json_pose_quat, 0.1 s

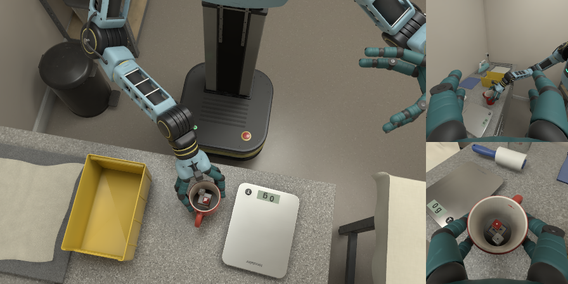R 566 22 66, 60 40 -70, 56 -83 0, 69, tips 19 -41 131, 19 44 131, -19 42 131, -19 -41 131. L 385 313 432, 36 -93 -7, -93 -35 -5, 112, tips 19 66 131, 19 -66 131, -19 -66 131, -19 66 131. Camera 726 76 1057, -30 -6 -95, -18 98 0
{"right": {"position": [0.566, 0.022, 0.066], "rotation": [0.112, -0.881, -0.269, -0.373], "gripper": 0.069, "thumb": [0.019, -0.041, 0.131], "index": [0.019, 0.044, 0.131], "middle": [-0.019, 0.042, 0.131], "ring": [-0.019, -0.041, 0.131]}, "left": {"position": [0.385, 0.313, 0.432], "rotation": [0.373, 0.592, -0.429, 0.571], "gripper": 0.112, "thumb": [0.019, 0.066, 0.131], "index": [0.019, -0.066, 0.131], "middle": [-0.019, -0.066, 0.131], "ring": [-0.019, 0.066, 0.131]}}

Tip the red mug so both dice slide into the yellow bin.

{"right": {"position": [0.565, 0.022, 0.072], "rotation": [0.113, -0.881, -0.269, -0.373], "gripper": 0.053, "thumb": [0.019, -0.019, 0.127], "index": [0.019, 0.009, 0.125], "middle": [-0.019, 0.007, 0.124], "ring": [-0.019, -0.008, 0.124]}, "left": {"rotation": [0.372, 0.592, -0.429, 0.571]}}
